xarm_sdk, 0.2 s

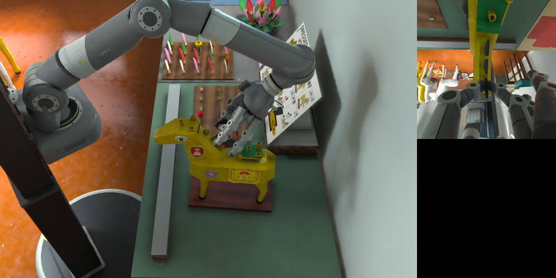R 450 -328 377, -64 29 -71, -52 -85 11, 0, tips 0 -12 175, 30 95 176, 0 7 177, -30 95 176. Base. Camera -23 -949 1266, 35 52 -78, 82 -57 -1
arm.set_servo_cartesian([450.1, -327.7, 377.4, 171.0, 43.8, -37.8])
arm.set_gripper_position(0)
arm.move_thumb(0.0, -12.3, 174.9)
arm.move_index(30.3, 94.6, 176.2)
arm.move_middle(0.0, 7.1, 177.3)
arm.move_ring(-30.3, 94.6, 176.1)
base.move(0.0, 0.0, 0.0)

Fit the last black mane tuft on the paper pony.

arm.set_servo_cartesian([449.3, -327.0, 377.7, 170.9, 43.7, -37.8])
arm.move_thumb(0.0, 6.9, 166.3)
arm.move_index(30.3, 94.4, 176.2)
arm.move_middle(0.0, -22.1, 160.1)
arm.move_ring(-30.3, 94.4, 176.2)
base.move(0.1, 0.0, 0.0)
